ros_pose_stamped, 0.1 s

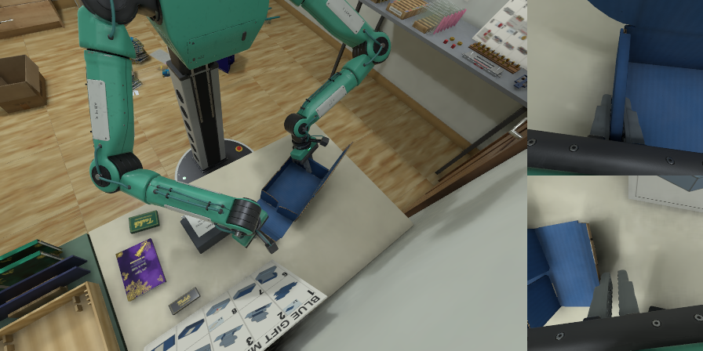R 587 -191 857, 2 21 -98, 29 -94 -19, 9. L 497 156 823, 48 16 -86, 23 -97 -6, 11. Base. Camera 749 -364 1613, -36 37 -86, 61 79 9
right_pose: {position: {x: 0.5867, y: -0.1911, z: 0.8575}, orientation: {x: -0.984, y: -0.145, z: -0.027, w: 0.103}}
right_gripper: {position: 0.0085}
left_pose: {position: {x: 0.4965, y: 0.1561, z: 0.8232}, orientation: {x: -0.959, y: -0.103, z: -0.259, w: 0.057}}
left_gripper: {position: 0.0108}
base: {forward: 0.0000, left: 0.0000, turn_left: 0.000}

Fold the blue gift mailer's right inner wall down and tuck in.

right_pose: {position: {x: 0.5875, y: -0.1867, z: 0.8516}, orientation: {x: -0.975, y: -0.149, z: -0.030, w: 0.159}}
right_gripper: {position: 0.0485}
left_pose: {position: {x: 0.4961, y: 0.1594, z: 0.8123}, orientation: {x: -0.954, y: -0.102, z: -0.273, w: 0.074}}
left_gripper: {position: 0.0083}
base: {forward: 0.0000, left: -0.0002, turn_left: 0.000}
